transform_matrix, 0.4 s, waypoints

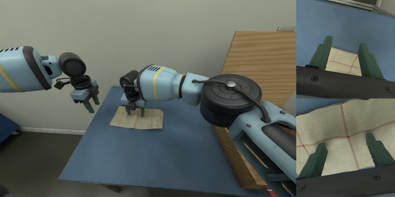R 547 104 26, 0 0 -100, -8 -100 0, 66. L 515 296 99, -1 0 -100, 100 0 -1, 44. Base. Head 5 42. Camera 207 7 449, 74 6 -67, 9 -100 0
right matrix: 0.996 -0.085 0.004 0.547 -0.085 -0.996 -0.001 0.104 0.004 0.001 -1.000 0.026; gripper: 0.066
left matrix: 0.000 1.000 -0.009 0.515 1.000 0.000 0.000 0.296 0.000 -0.009 -1.000 0.099; gripper: 0.044
base: 0.000 0.000 0.000
head: 0.086 0.732

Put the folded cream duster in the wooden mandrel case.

right matrix: 0.996 -0.085 0.002 0.547 -0.085 -0.996 -0.001 0.107 0.002 0.001 -1.000 0.017
head: 0.084 0.732
